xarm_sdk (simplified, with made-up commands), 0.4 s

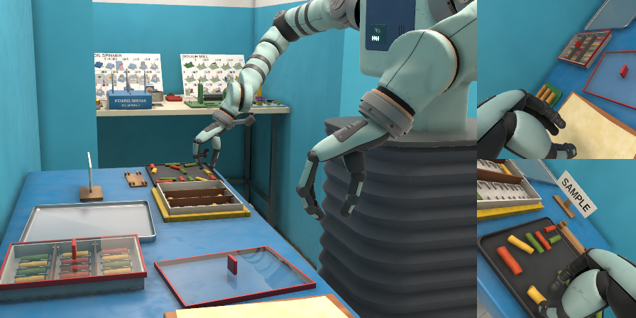R 368 -384 829, 0 1 -100, 99 14 0, 8, tips 13 25 105, 13 54 105, 5 37 62. L 388 429 963, 0 0 -100, -98 17 0, 22, tips 13 -22 105, 17 -56 106, 3 -57 105. Base. Camera 673 1021 1166, -26 -94 -22, -96 26 2
right.set_servo_cartesian([368.2, -384.2, 829.2, -179.9, -0.4, 97.8])
right.set_gripper_position(84)
right.move_thumb(12.7, 24.7, 104.6)
right.move_index(13.0, 53.7, 105.1)
right.move_middle(5.1, 36.8, 62.0)
left.set_servo_cartesian([387.8, 429.2, 963.2, 179.9, -0.2, -100.0])
left.set_gripper_position(227)
left.move_thumb(12.8, -22.2, 104.6)
left.move_index(17.5, -56.1, 105.5)
left.move_middle(3.5, -56.7, 105.4)
base.move(0.0, 0.0, 0.0)

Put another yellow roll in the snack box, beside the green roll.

right.set_servo_cartesian([368.6, -383.9, 823.6, -179.9, -0.3, 97.7])
right.set_gripper_position(87)
right.move_thumb(12.8, 25.3, 104.6)
right.move_index(12.4, 53.4, 105.1)
right.move_middle(5.1, 36.7, 62.0)
left.set_servo_cartesian([387.6, 429.1, 963.3, 180.0, -0.2, -100.0])
left.set_gripper_position(234)
left.move_thumb(12.8, -21.7, 104.9)
left.move_index(17.5, -56.2, 105.5)
left.move_middle(3.5, -57.1, 105.3)
base.move(0.0, -0.1, 0.0)
